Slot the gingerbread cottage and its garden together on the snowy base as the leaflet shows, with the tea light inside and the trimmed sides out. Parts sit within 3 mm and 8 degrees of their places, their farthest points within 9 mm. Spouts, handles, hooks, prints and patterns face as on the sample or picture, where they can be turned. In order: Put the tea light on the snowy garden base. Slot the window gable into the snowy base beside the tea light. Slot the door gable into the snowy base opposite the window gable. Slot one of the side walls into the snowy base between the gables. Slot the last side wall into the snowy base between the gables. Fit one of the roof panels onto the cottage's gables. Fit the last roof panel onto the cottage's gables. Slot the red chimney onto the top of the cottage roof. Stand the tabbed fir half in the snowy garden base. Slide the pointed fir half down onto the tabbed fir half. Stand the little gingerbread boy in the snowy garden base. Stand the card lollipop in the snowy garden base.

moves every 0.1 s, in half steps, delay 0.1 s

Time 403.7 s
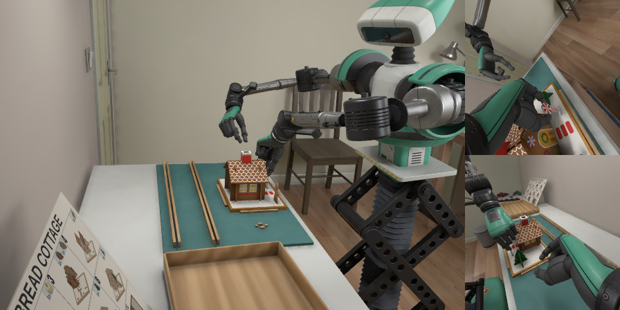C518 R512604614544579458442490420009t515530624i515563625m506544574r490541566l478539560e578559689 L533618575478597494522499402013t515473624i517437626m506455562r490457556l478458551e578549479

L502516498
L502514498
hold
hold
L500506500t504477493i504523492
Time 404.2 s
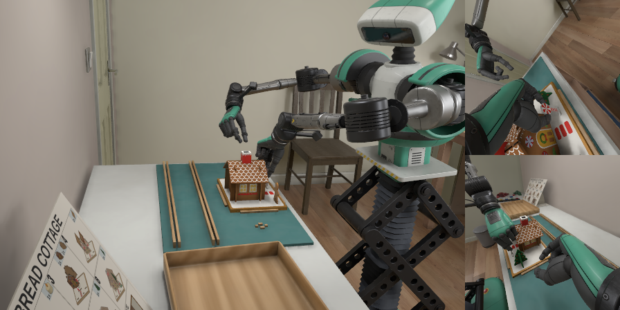C518 R512604614544579458442490420009t515530624i515563625m506544574r490541566l478539560e578559689 L533619575477597494522499402013t515474624i515437625m506455562r490457556l478458551e578550479

L500502500500500500500t501492498i501508498
L500502500t500501500i500499500
Lt500501500i500499500
Lt500501500i500498500
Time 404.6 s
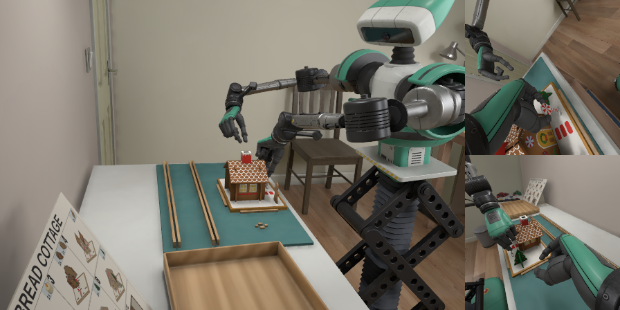C518 R512604614544579458442490420009t515530624i515563625m506544574r490541566l478539560e578559689 L533619575477597494522499402016t514476624i515435626m506455562r490457556l478458551e578550479

Lt500502500i500498500
Lt500505500i500493500m500500502r500501501l500501501
Lt501506500i500493500r500501502l500500503
Lt501503500m500502507r500502506l500501503
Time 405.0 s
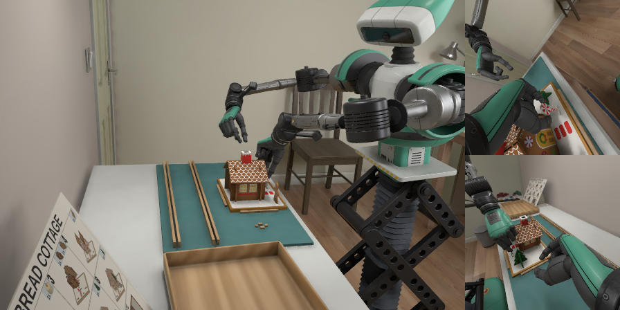C518 R512604614544579458442490420009t515530624i515563625m506544574r490541566l478539560e578559689 L533620575478597494522499402021t514479624i515430626m506455563r490457556l478459552e578550479

Lt501500500m500502508r500501504l501502506
Lm500501508r500501507
Lt500499500m500500505r500501505l500500503
Ll501500502
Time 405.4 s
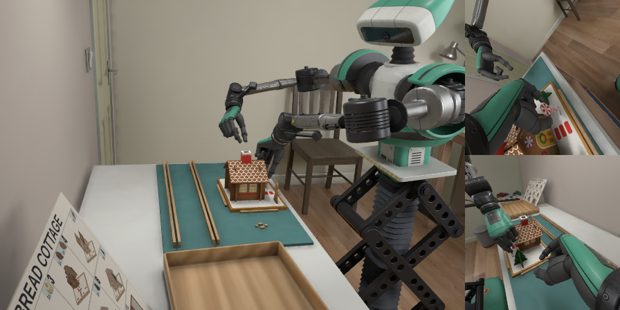C518 R512604614544579458442490420009t515530624i515563625m506544574r490541566l478539560e578559689 L533620575477597494522499402024t515480624i515427626m506457572r490459563l478461558e578550479

hold
Lr500500501l501500501
L500496500l500500501
L502490500
L502478498t500505500i500495499
L505464493t500506500i500494499
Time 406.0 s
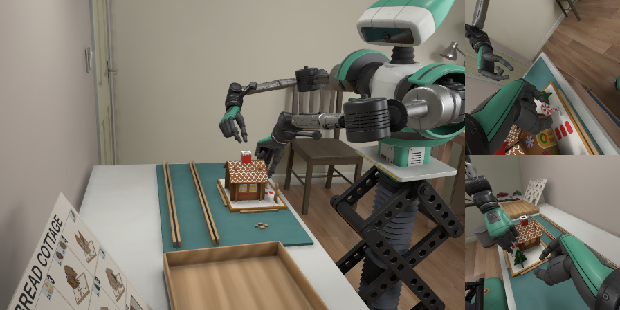C518 R512604614544579458442490420009t515530624i515563625m506544574r490541566l478539560e578559689 L533619575477597494522499402023t515480624i515427626m506457574r490460566l479461559e578549479

L508446481t500505500i500495500
L510430469
L510420457e532458461
L510416449e539456457
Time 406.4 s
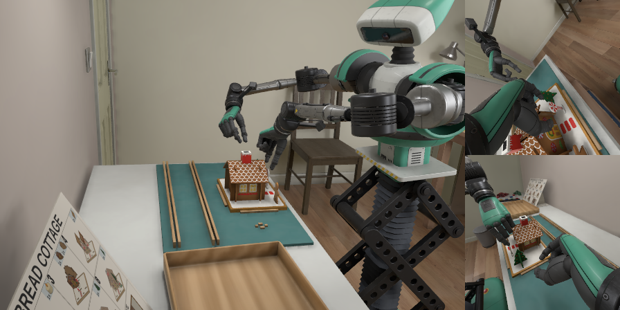C518 R512604614544579458442490420009t515530624i515563625m506544574r490541566l478539560e578559689 L534611572477597494522499402032t515485624i515421625m506457574r490460566l478461560e581545475

L508420449
L507430454
L505444464
L505462476
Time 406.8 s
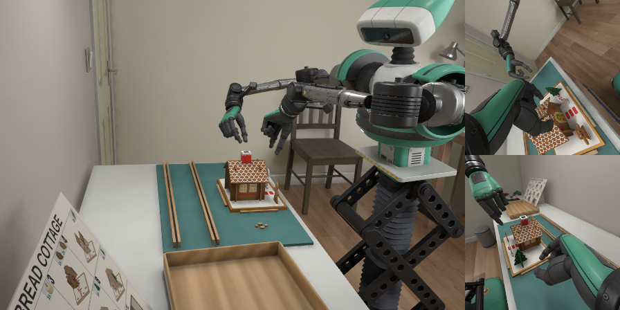C518 R512604614544579458441490420009t515530624i515563625m506544574r490541566l478539560e578559689 L536593562477597494522500402032t515486624i515421626m506457574r490460566l478461560e589538467

L503478486
hold
hold
hold
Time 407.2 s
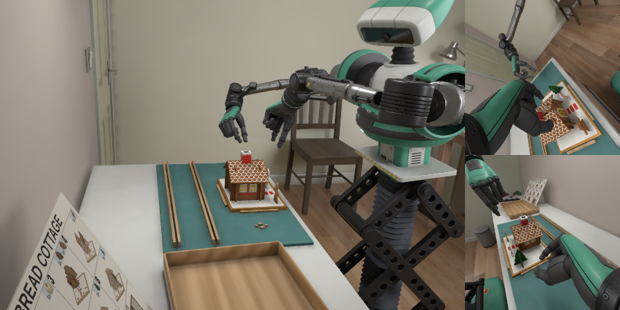C518 R512604614544579458442490420009t515530624i515563625m506544574r490541566l478539560e578559689 L537588558477597494522499402032t515486624i515421626m506457574r490460566l478461560e591536464

hold
hold
hold
hold
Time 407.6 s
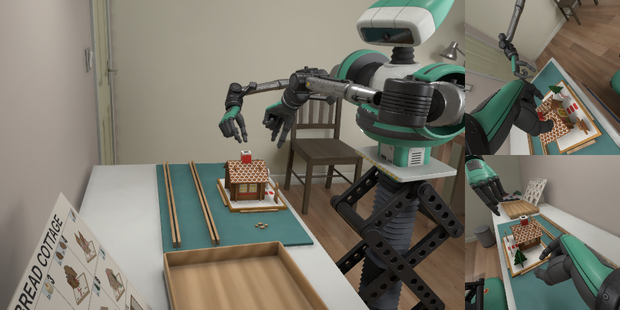C518 R512604614544579458442490420009t515530624i515563625m506544574r490541566l478539560e578559689 L537588558478597494522499402032t515486624i515421626m506457574r490460566l478461560e591536464

hold
hold
hold
hold
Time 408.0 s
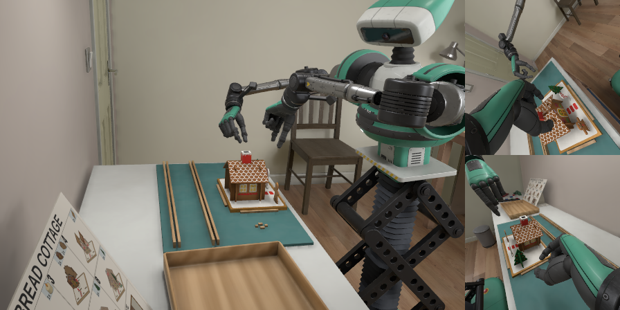C518 R512604614544579458442490420009t515530624i515563625m506544574r490541566l478539560e578559689 L537588558478597494522499402032t515486624i515421626m506457574r490460566l478461560e591536464

done
